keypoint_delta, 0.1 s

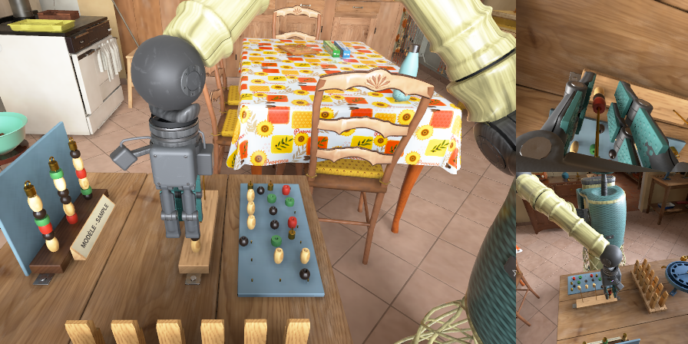R -105 347 395, 0 100 0, -3 0 100, 28. Camera 427, 2 54 84, 100 -4 0

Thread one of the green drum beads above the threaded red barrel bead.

R513499500
